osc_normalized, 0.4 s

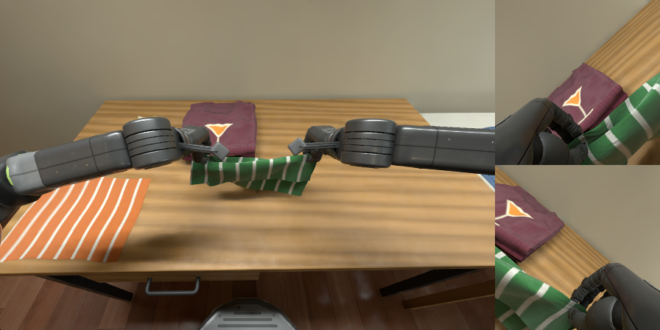R 481 -163 978, 14 1 -99, 99 5 14, 0, tips 17 45 122, 22 58 126, 4 61 124, -13 55 122, -28 56 109. L 480 116 977, 15 -2 -99, -98 15 -15, 0, tips 17 -43 122, 21 -57 126, 3 -55 125, -13 -50 122, -27 -52 109. Base. Head 0 46. Camera 121 2 1373, 65 0 -76, 0 -100 0

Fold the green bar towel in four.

[0.215, -0.503, -0.003, 0.000, -0.018, 0.002, 1.00, 0.000, 0.000, 0.000, 0.000, 0.000, 0.000, 0.000, 0.000, 0.000, 0.000, 0.000, 0.000, 0.000, 0.000, 0.000, 0.220, -0.499, 0.003, -0.002, -0.012, 0.000, 1.00, 0.000, 0.000, 0.000, 0.000, 0.000, 0.000, 0.000, 0.000, 0.000, 0.000, 0.000, 0.000, 0.000, 0.000, 0.000, 0.000, 0.000, 0.000, 0.000, 0.000]
